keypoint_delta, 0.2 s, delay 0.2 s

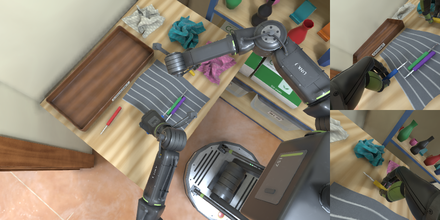R 97 888 432, 0 100 0, 65 0 76, 8, tips 16 34 124, 21 58 125, 4 56 125, -12 54 122, -28 54 109. L -29 862 170, 0 100 -1, 67 0 -74, 8, tips 14 -34 124, 21 -58 125, 4 -57 125, -13 -55 122, -28 -55 109. Base. Camera 933, 1 97 25, 100 -1 0

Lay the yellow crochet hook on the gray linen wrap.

R503474512507500504492500495t499511497i500494498m500497498r499498500l500500500 L500500500494500506505500494t499490497i500506498m500502499r501502499l500500500 B500500500
